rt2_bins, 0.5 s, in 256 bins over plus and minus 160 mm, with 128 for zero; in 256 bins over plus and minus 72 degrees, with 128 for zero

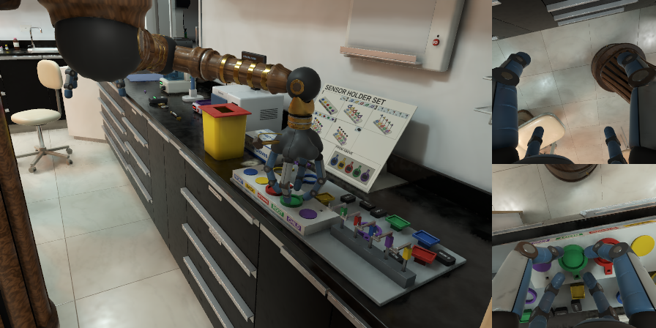R 488 -443 74, 0 0 -100, 100 1 0, 58, tips 0 -39 179, 39 0 179, 0 39 179, -39 0 179. L 508 267 263, 0 0 -100, 0 -100 0, 195, tips 0 110 179, 110 0 179, 0 -110 179, -110 0 179. Base. Camera -336 -696 506, 83 40 -39, 45 -89 4

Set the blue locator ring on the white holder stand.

0 193 133 133 128 128 138 180 128 128 128 128 128 128 128 128 128 128 128 128 128 128 128 128 128 128 0 128 128 128 128 128 128 128 128 128 128 128 128 128 128 128
